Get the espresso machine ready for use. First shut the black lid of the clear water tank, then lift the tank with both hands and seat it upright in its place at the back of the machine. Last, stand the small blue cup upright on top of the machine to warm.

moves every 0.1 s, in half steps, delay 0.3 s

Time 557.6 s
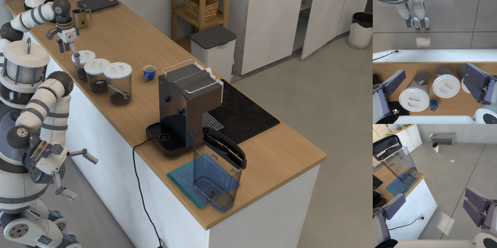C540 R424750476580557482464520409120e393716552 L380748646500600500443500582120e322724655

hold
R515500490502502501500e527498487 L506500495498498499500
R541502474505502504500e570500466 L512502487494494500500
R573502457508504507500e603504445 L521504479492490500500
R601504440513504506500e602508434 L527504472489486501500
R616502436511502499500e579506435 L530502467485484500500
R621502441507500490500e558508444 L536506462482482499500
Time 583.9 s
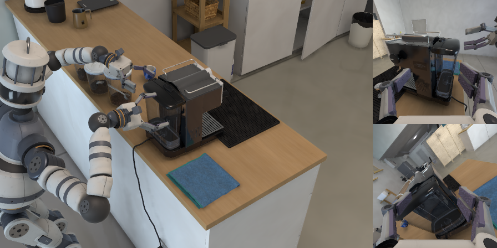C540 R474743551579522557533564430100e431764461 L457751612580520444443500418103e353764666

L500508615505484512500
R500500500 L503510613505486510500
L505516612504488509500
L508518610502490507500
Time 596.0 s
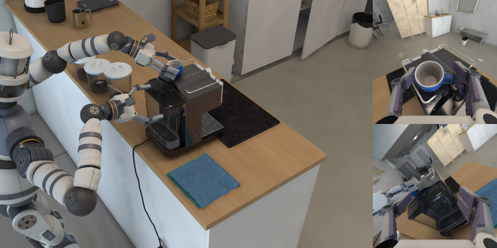C540 R470732548579522558532564431100e423750456 L488728598589545496495500400082e375729607

L504504499501500498505
hold
L502500501
hold
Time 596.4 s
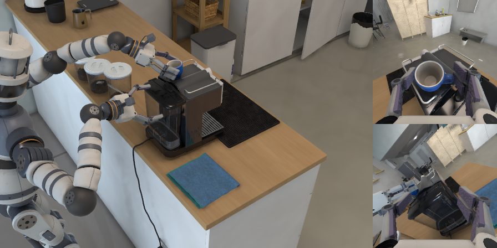C540 R470732548579522558532564431100e423750456 L488728598589545496495500400083e375729607

hold
L500500500500500500508
hold
hold
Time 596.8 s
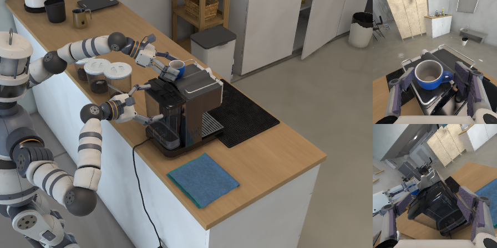C540 R470732548579522558532564431100e423750456 L489728598589544496495500400087e375729607

hold
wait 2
L500500500500500500506
L498498499
L496496501
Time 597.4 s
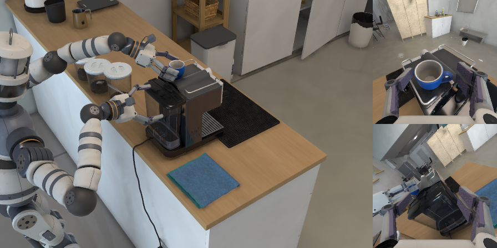C540 R470732548579522558532564431100e423750456 L489728598590544496495500400095e375729607

L485492502
L474486503
L462480503
L452478501e454452543
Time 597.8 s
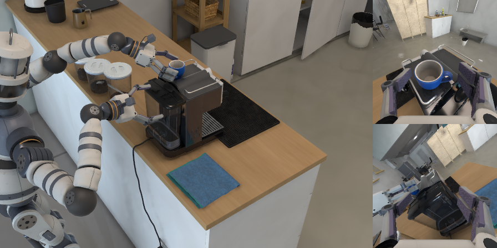C540 R470732548579522558532564431100e423750456 L488728598590544496495500400101e375729608

L445478495
L436482490499500502503
L430488484
L429492479499502502504
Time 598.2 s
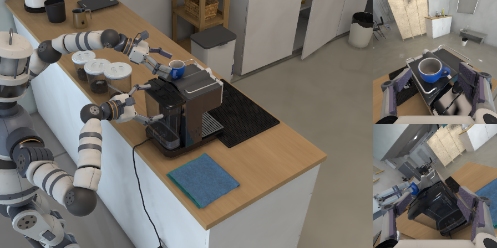C540 R470732549579522558533564431100e423750456 L482724598590544496496501400101e368721617

L437496480
L455498483
L476498491
hold
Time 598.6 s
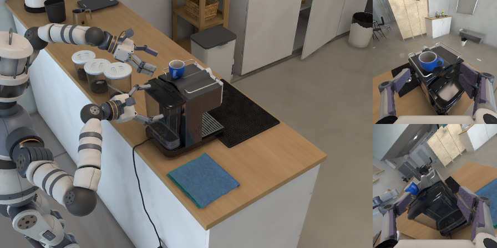C540 R470732549579522558533564431100e423750456 L468721596590544496496500400105e356711624

hold
hold
hold
hold
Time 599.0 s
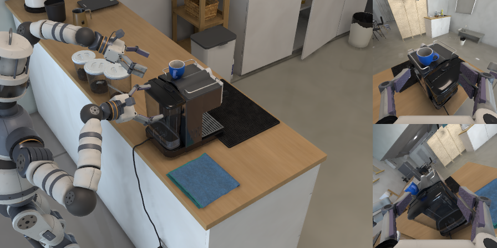C540 R470732548579522558532564431100e423750456 L462721593590544496495500400105e351708625

hold
hold
hold
hold
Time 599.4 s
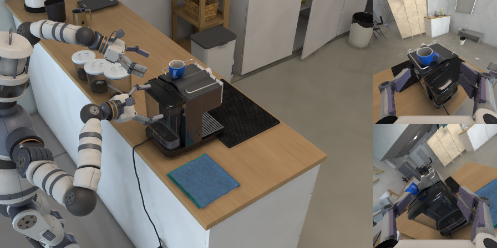C540 R470732548579522558532564431100e423750456 L462721593589544496495500400105e351708625

hold
hold
hold
hold
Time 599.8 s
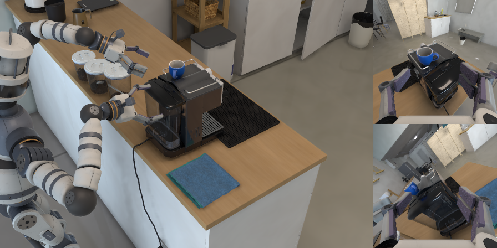C540 R470732548579522558532564431100e423750456 L462721593589544496495500400105e351708625

done
